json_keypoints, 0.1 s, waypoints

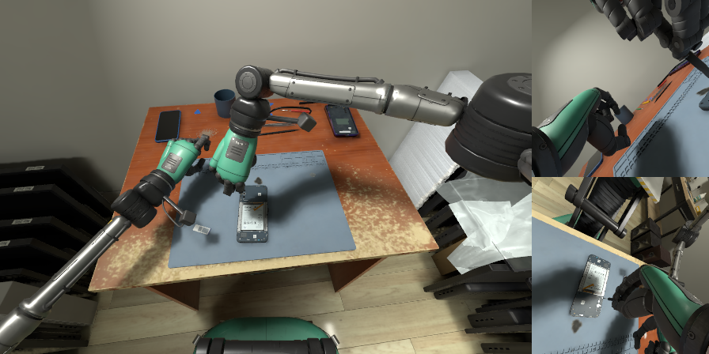R 438 60 849, 22 12 -97, -93 33 -17, 0, tips 16 36 125, 21 47 122, 4 52 123, -9 33 67, -19 34 62. L 555 162 822, 74 -24 -63, -53 37 -76, 11, tips 17 -29 106, 18 -65 108, 7 -44 74, -10 -40 66, -21 -39 60. Base. Head 0 44. Camera 148 0 1258, 60 0 -80, 0 -100 0
{"right": {"points": [411.1, 45.3, 964.8, 447.1, 56.7, 850.5, 428.5, 63.4, 847.1], "thumb": [15.5, 36.1, 124.9], "index": [21.0, 47.3, 122.1], "middle": [4.2, 51.6, 122.9], "ring": [-8.7, 32.9, 67.1], "little": [-19.5, 33.8, 62.3]}, "left": {"points": [466.7, 191.2, 898.0, 546.8, 168.0, 810.5, 563.2, 156.7, 833.8], "thumb": [17.4, -28.6, 106.3], "index": [17.8, -64.8, 107.8], "middle": [6.5, -43.6, 74.0], "ring": [-9.6, -40.0, 65.9], "little": [-20.9, -39.2, 59.7]}, "base": [0.0, 0.0, 0.000], "head": [0.003, 0.766]}

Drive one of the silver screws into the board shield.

{"right": {"points": [410.7, 46.0, 964.8, 447.4, 56.3, 850.6, 428.2, 63.8, 847.0], "thumb": [14.8, 41.0, 123.5], "index": [20.8, 45.9, 120.9], "middle": [4.4, 50.0, 122.5], "ring": [-8.8, 32.0, 67.8], "little": [-19.0, 33.4, 62.5]}, "left": {"points": [466.4, 191.4, 898.0, 546.2, 168.1, 810.0, 562.9, 156.7, 833.7], "thumb": [17.3, -28.0, 106.5], "index": [18.0, -64.7, 107.8], "middle": [6.5, -43.7, 74.2], "ring": [-9.6, -40.0, 65.8], "little": [-21.5, -39.0, 58.9]}, "base": [0.7, -0.1, 0.000], "head": [0.004, 0.766]}
